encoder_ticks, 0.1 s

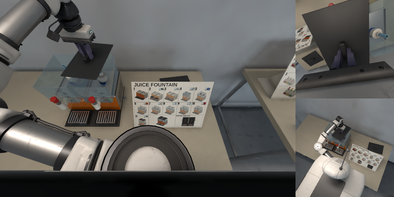R joints -81 106 78 95 73 101 -10, 673 262 387, 0 0 -100, 14 99 0, 15. Torso joints 669. Base. Head 0 58. Camera 239 0 726, 53 0 -85, 0 -100 0
1126,3255,2933,3129,2875,3192,1940,15,669,0,0,2048,2048,2707

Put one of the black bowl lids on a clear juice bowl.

1124,3255,2936,3132,2875,3189,1923,0,669,0,0,2048,2048,2706
